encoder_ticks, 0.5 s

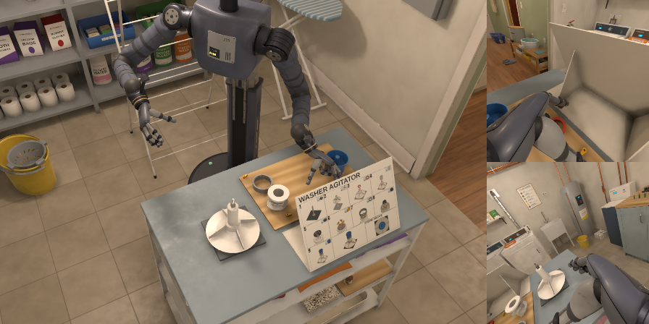R joints 32 43 -39 116 -113 41 -119, 503 -34 290, -12 88 -47, 99 13 0, 96, tips 15 -12 123, 21 106 124, 4 106 125, -13 107 122, -28 104 102. L joints -25 13 29 123 -20 -72 113, 334 551 110, 63 25 -74, 39 -92 3, 96, tips 15 12 123, 23 -102 126, 6 -106 125, -10 -40 66, -22 -39 59. Torso joints 784. Base. Camera 1506 731 1455, -62 -28 -73, -43 90 2
2412,2535,1601,3372,757,2517,694,96,15,-12,123,21,106,124,4,106,125,-13,107,122,-28,104,102,1767,2194,2375,3443,1826,1224,3335,96,15,12,123,23,-102,126,6,-106,125,-10,-40,66,-22,-39,59,784,0,0,2048

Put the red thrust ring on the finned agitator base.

2412,2535,1602,3374,757,2518,695,96,15,-12,123,21,106,124,4,106,125,-13,107,122,-28,104,102,1800,2182,2362,3312,1721,1186,3475,96,15,12,123,23,-105,124,6,-106,125,-10,-41,66,-21,-39,59,784,0,0,2048
